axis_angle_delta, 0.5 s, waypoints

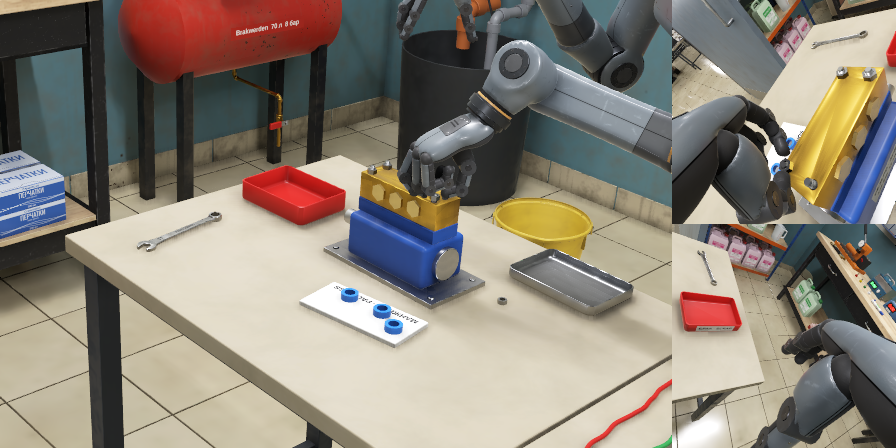R 480 -174 263, 0 0 -100, 100 0 0, 96, tips 17 -13 122, 29 106 123, 6 107 125, -18 107 121. L 500 281 145, 0 -1 -100, -97 -24 0, 5, tips 14 -30 107, 25 -60 109, 6 -44 69, -13 -40 61. Base. Camera 634 1745 787, 0 -90 -43, -100 -3 5

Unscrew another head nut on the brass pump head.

right position: 0.0 0.0 0.0
left position: 0.1 -0.1 -0.1; rotation: 0.00 0.00 -1.00 18.1; gripper: 0.9; thumb: 0.2 0.2 0.0; index: 0.1 -0.4 0.0; middle: 0.0 0.0 0.5; ring: 0.0 0.0 0.5
base: 0.0 0.0 0.0
